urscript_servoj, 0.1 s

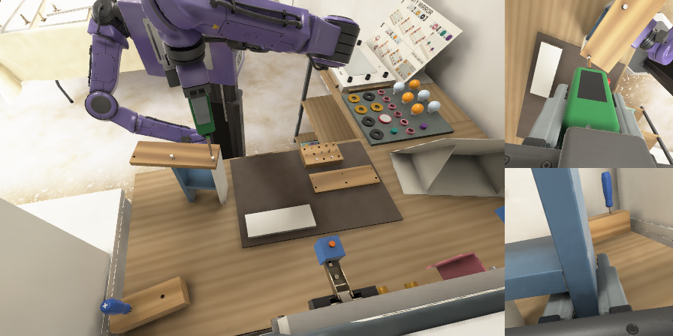R joints 57 4 58 92 -77 122 76, 450 68 85, 99 14 0, 14 -99 0, 20. L joints 114 48 98 104 57 142 127, 441 184 437, 1 -1 -100, -85 -53 0, 46. Torso joints 832. Base. Camera 808 385 799, -54 -13 -83, -21 98 -2
servoj([0.9961, 0.0762, 1.0137, 1.6006, -1.3362, 2.1208, 1.3288]) # right
rq_move(200) # right
servoj([1.9837, 0.8411, 1.7175, 1.8119, 0.9980, 2.4765, 2.2216]) # left
rq_move(130) # left
set_torso([0.832])
set_base([0.000, 0.000, 0.0000])

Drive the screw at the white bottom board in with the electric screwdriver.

servoj([0.9961, 0.0768, 1.0128, 1.6014, -1.3367, 2.1212, 1.3290]) # right
rq_move(255) # right
servoj([1.9831, 0.8421, 1.7209, 1.8137, 0.9989, 2.4759, 2.2246]) # left
rq_move(157) # left
set_base([0.000, 0.000, -0.0001])
